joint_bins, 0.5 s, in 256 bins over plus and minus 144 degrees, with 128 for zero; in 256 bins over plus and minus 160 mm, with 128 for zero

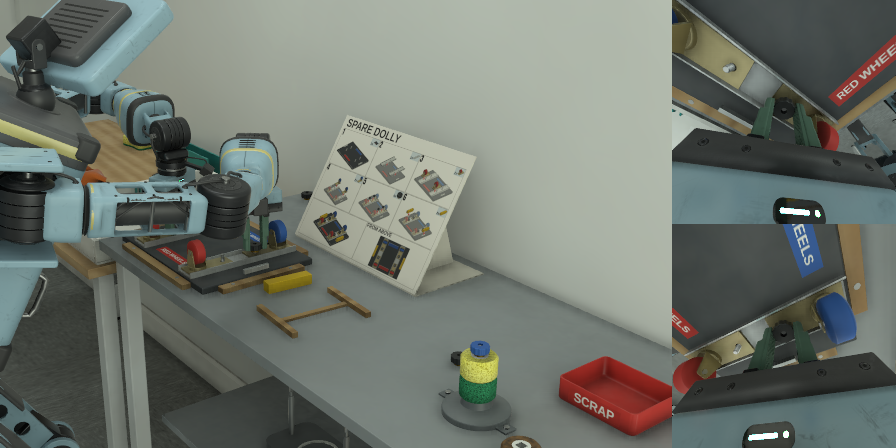R joints 109 2 -82 71 -100 95 -24, 536 35 46, -1 -1 -100, 100 3 -1, 27. L joints 124 53 -103 126 -91 81 23, 404 218 46, 0 0 -100, -76 -65 0, 28. Torso joints 399. Base. Camera -16 -1820 809, 35 87 -35, 93 -37 0

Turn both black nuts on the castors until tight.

126 128 131 128 126 130 183 0 128 128 127 128 128 128 73 0 129 128 128 128
